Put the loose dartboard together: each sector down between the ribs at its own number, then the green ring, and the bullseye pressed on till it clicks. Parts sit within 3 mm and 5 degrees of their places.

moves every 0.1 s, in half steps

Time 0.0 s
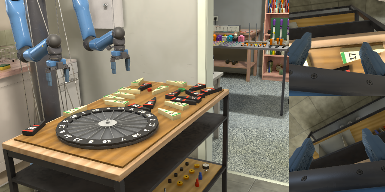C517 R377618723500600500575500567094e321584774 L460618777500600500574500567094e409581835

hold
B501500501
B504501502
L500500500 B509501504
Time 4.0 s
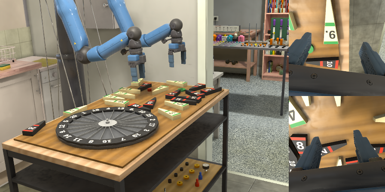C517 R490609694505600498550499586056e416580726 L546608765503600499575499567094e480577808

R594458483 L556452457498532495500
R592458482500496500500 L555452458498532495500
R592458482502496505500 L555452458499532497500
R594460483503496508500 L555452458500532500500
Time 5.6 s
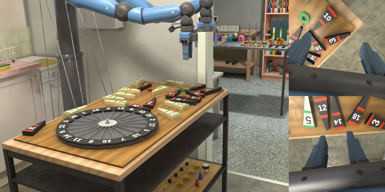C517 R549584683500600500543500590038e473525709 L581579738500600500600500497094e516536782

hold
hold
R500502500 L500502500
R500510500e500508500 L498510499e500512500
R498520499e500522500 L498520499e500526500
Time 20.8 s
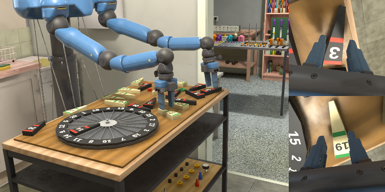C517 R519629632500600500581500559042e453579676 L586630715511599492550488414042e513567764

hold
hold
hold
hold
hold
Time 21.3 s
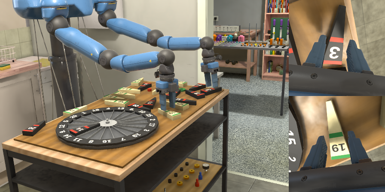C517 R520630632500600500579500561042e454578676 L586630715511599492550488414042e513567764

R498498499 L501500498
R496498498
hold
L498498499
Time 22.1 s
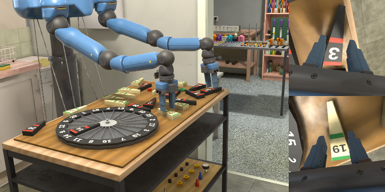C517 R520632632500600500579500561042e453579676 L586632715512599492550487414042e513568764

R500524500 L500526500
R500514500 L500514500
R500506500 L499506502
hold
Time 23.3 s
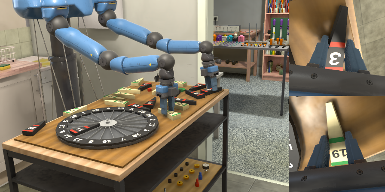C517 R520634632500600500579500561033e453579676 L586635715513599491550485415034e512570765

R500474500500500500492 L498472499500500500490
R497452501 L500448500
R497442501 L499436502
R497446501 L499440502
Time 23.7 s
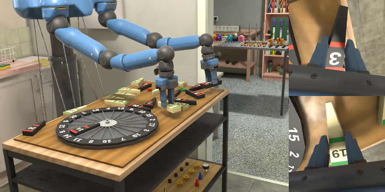C517 R520624631500600500579500561033e454578675 L586624715513599490550485415034e512571765

R499468502 L499464502
R500492500
hold
R500498500
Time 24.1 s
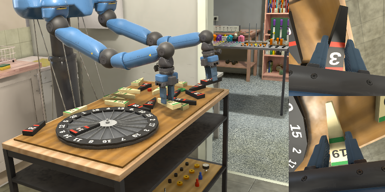C517 R520622631500600500579500561033e454577675 L586621715513599491550485415034e512570765

hold
hold
B500499499
R500500500 B500495500
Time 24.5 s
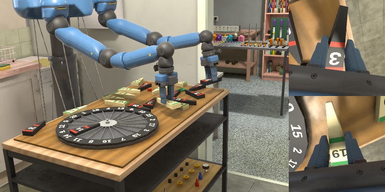C517 R519622631500600500580500561033e454577675 L586621715513599490550485415034e512570765

B500487500
B500478500
B500470500
B501462501
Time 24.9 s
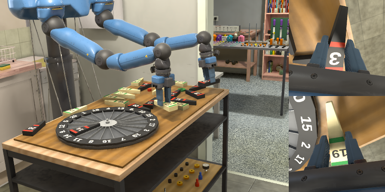C517 R514622623500600500579500561033e449577668 L580621706513599490550485415034e507570758

B501455501
B500449500
B500444500
B501440501
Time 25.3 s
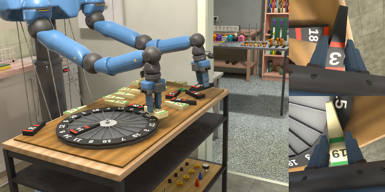C517 R502622602500600500579500561033e438577648 L568621686513599491550485415034e496570738

B501437501
B500435501
B500434501
B501434501
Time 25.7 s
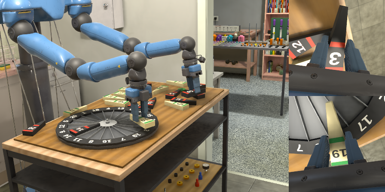C517 R488622577500600500579500561033e424577624 L553621661513599491550485415034e481570714

B501436500
B500439500
B500444501
B501448501
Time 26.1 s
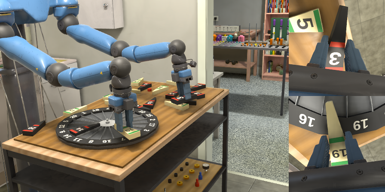C517 R474622554500600500579500561033e410577600 L540621638513599491550485415034e467570690

B501454501
B500461500
B500469500
B500477500
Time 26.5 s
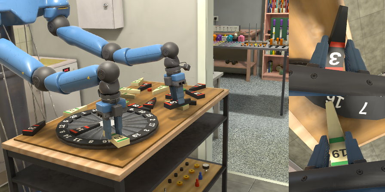C517 R466622540500600500579500561033e401577585 L531621624513599491551485415034e458570675

B500485500
hold
hold
hold
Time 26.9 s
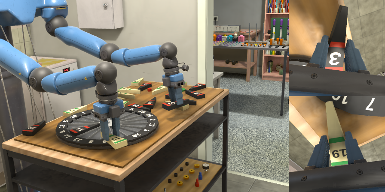C517 R465622538500600500579500561033e399577581 L530621622513599491551485415034e456570672

hold
hold
hold
hold
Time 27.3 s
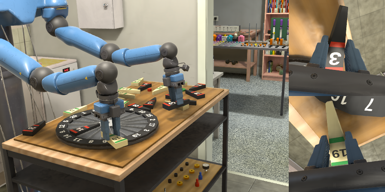C517 R465622538500600500579500561033e399577582 L530621622513599491551485415034e456570672

hold
hold
R496498500 L493498496499488502500
R487498498500498500500 L484498492498476504500
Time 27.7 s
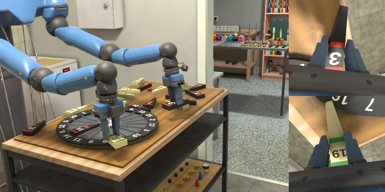C517 R464622538500600500579500561033e399577581 L529621622513599491556485419034e456570672

R479498494 L476492486500470504500
R475500492500498500500 L472484481500466504500
R473498491500498500500 L465488480500464504500
R471498492500498500500 L463498479500464504500
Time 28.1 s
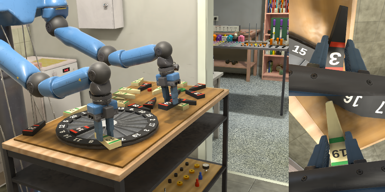C517 R459622536500600500578500563033e396582581 L523619617512599494576487436034e453572669

R471498492 L463502479500464504500
R471498492498498499500 L465502480501464503500
R475496492496498495500 L464502477501464503500
R476498494495498493500 L464500477502464505500
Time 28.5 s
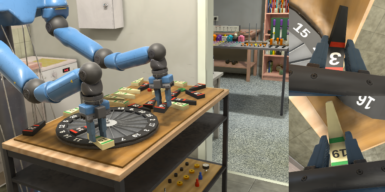C517 R453621535503600498577499564033e391588581 L515620612510599498591490460034e449575666

R481498497495498493500 L463500479503464504500
R487500498496498495500 L463500479501462503500
R492500498 L464500477501464503500
L466500478501464503500
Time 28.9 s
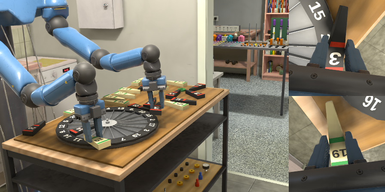C517 R450621534506600495576499565033e388593582 L507620607508600501599492487034e446575662

L464500477502464501500
L463500479502464501500
L463498479502464501500
L463498479502462501500
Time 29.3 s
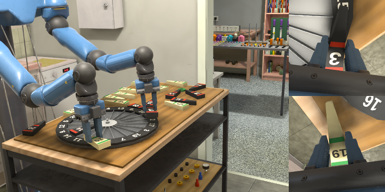C517 R450622534506600495576499565033e388593582 L499620603507600505599493515034e442575658

L464496477502464501500
L464496477503464499500
L464498477503464499500
L463498479503464499500
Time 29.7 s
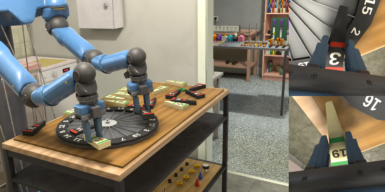C517 R450622534506600495576499565033e388593582 L491620598505599509590492542034e439574654

L463496479503464499500
L463496479503464499500
L464496477503464499500
L466496478504464497500
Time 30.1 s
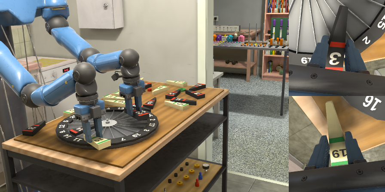C517 R450621534506600495576499565033e388593582 L483619593503599512575490565034e435571650

L468500479504464497500
L471506483504464497500
L477522488502468496500
L484532492501474498500
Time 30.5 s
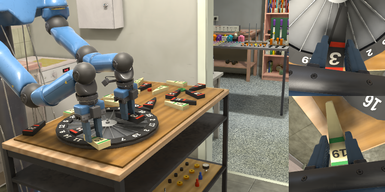C517 R450621534506600495576499565033e388593582 L477623589502599515556486582034e432568647

L493524496500484500500
hold
hold
hold
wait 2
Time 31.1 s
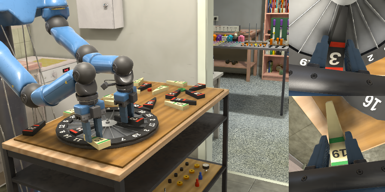C517 R450621534506600495576499565033e388593582 L477625589501599515552486584034e432567647

R502500501 L499500502
hold
hold
R499498502
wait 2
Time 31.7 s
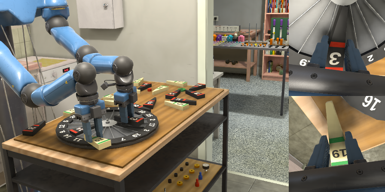C517 R451622534506600495576499565033e388593582 L477625589501599515552486584034e432567647

L502504501496500498500
L502510501492500498500
L502514501
L500512500
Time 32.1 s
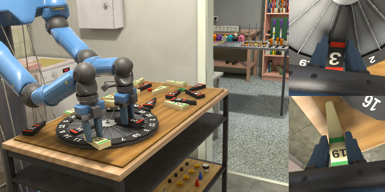C517 R451622534506600495576499565033e388593582 L477627589502599512552489585034e432572649

L500514500
L497518501
L499514502
L500510500499500502510
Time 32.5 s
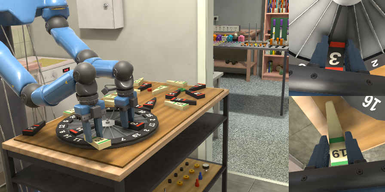C517 R451622534506600495576499565033e388593582 L477630589502599512552489585034e432573649

L500504500499500502507
hold
hold
R499498502 L500496500
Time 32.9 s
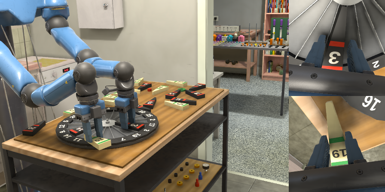C517 R451622534506600495576499565033e388593582 L477631589501599512552490585044e432572649

R506498510 L500478500
R513498522499500497500 L503462504
R520496535498498495500 L514470521
R525492544496498494500 L528486541498498499500
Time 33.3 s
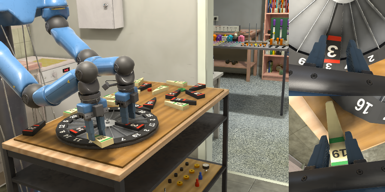C517 R453621539508600495576497565033e389594585 L479625590501599511552490585041e433573650

R529492549496500494500 L545496561
R531496554 L558500575497498501500
R531498558499500497500 L564502582497498501500
R529498557500500496500 L566502585497498501500
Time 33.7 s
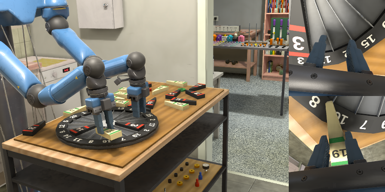C517 R460620550511599493576496565033e391596591 L491625606501600509551492586041e438583659

R527498557500500496500 L566500587496498500500
R525498557500500496500 L566498587
R524498559500500496500 L566500587498498499500
R523498561502500496500 L568500586496498500500
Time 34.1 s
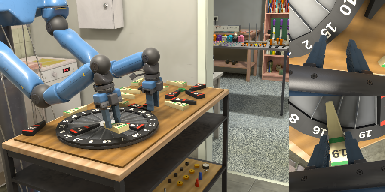C517 R466620563514599493576494565033e393598598 L506625625501600506550494587041e445587670

R521498560502500496500 L568502586
R519496559 L567500588498498499500
R517498556502498496500 L567500588498498499500
R513502549 L566500585496498500500
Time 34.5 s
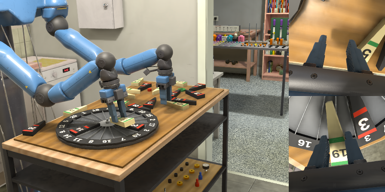C517 R470620576517598494575491565033e394599604 L521626645500600504549496587041e453586681

R510516539505500507500 L566498585
R505528525508500515500 L566500585497498501500
R503522513503500511500 L563506579496498500500
L554512570
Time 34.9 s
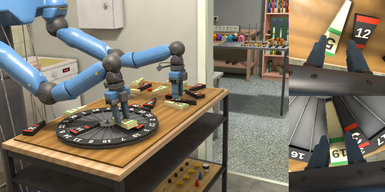C517 R472624582510599497576494565033e396598606 L536626664500600500547500588041e462579691

R500498500500500500500 L540516554498498499500
R498498499 L527516536
L513510518
hold
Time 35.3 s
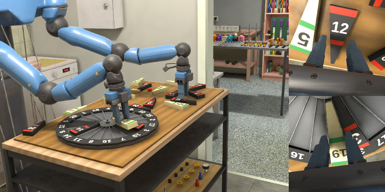C517 R472624582510599497576494565033e396598606 L542630673500600500547501588041e466574695

hold
hold
hold
hold
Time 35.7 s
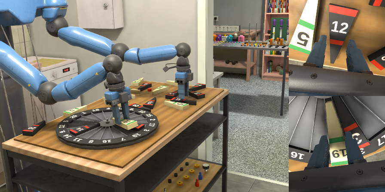C517 R472624582510599497576494565033e396598606 L542630672500600500547500588041e466574695

R498500499 L500516500
R498504499501500503500 L502530501
R500512500503500508500 L502526501
R500518500503500513500 L500516500
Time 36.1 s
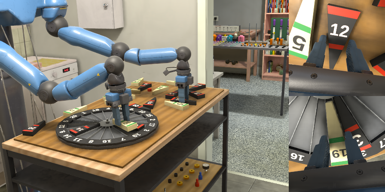C517 R472626582506600498576497565033e397597606 L543635673500600500547500588041e466573695

R499516502503500513500
R499510502503500508500 L498502499
R498506499
R498504499
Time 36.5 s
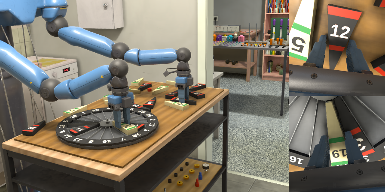C517 R472629582500600500576500565033e399594605 L543636672500600500547500588041e466573695

hold
hold
R500500500500500500510 L500500500500500500487
R500500500500500500507
hold
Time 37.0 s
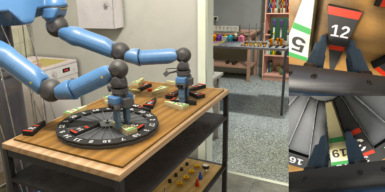C517 R472629582500600500576500565041e399594605 L543636672500600500547500588033e466573695

hold
hold
L499498502500500500493
hold
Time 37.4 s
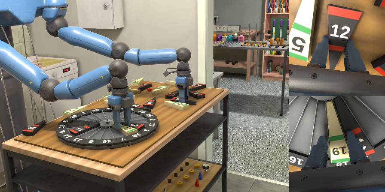C517 R472629582500600500576500565040e399594605 L543636672500600500547500588032e466573695

hold
hold
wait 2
R500496500 L500496500
R500486500e501486498 L500486500e500488500
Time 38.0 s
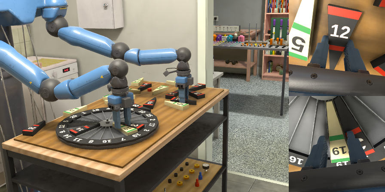C517 R472629582500600500576500565040e399594605 L543635672500600500547500588032e466573695

R499472502e500470500 L500472500e498474499
R497460501e500460500 L498458499e498464499
R497450501e503456499 L497450501e498462499
R498450499e503456499 L497450501e500462500
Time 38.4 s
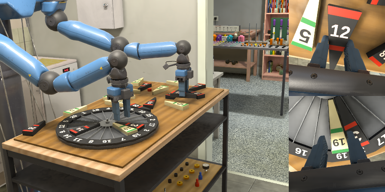C517 R472619582501600500576500565040e399587605 L543625672500600500547500588032e466566695

R500458500e503458499 L500458500e500462500
R500462500e500460500 L500462500e500462500
R500462500e500460500 L500460500e500462500
R497460501e500460500 L500460500e500462500
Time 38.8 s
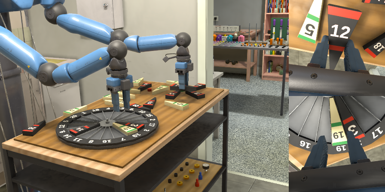C517 R472610582500600500576500565040e399578605 L543617672500600500547500588032e466557695

R497462501e500460500 L500462500e500462500
R500460500e500458500 L500460500e500462500
R500462500e501460498 L500460500e500462500
R500462500e500462500 L500462500e500464500
